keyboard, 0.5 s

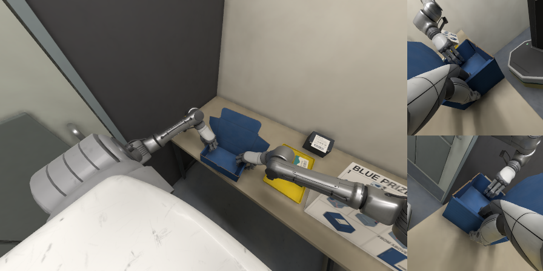R 231 693 348, 3 100 5, -83 0 55, 24, tips 18 47 133, 25 87 136, 7 87 135, -11 86 131. L 22 694 489, 3 100 5, -78 0 62, 5, tips 19 -55 133, 26 -76 135, 8 -75 134, -10 -74 130. Base. Head 39 50. Camera 1506, 0 77 64, 100 0 0

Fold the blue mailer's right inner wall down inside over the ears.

R> r1 x23 thumb 2 16 -9 index 0 -11 -2 middle 0 -6 -1 ring 0 -4 -1 L> x5
